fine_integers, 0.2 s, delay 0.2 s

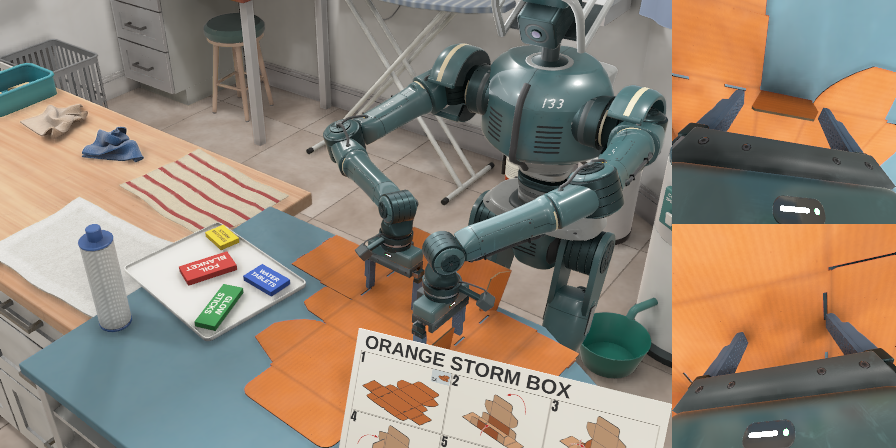R 497 -74 16, 8 0 -100, -2 -100 0, 110. L 607 115 56, 1 0 -100, 100 -6 1, 104. Base. Camera 1574 720 1086, -63 -55 -55, -64 77 -4
49705,-7443,1572,31362,-245,1179,10966,60674,11453,5557,22818,21523,55,10418,0,0,0

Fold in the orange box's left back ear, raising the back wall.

49626,-7763,-608,31102,82,1056,11000,59247,11670,6229,22650,21701,18,10418,1,0,0
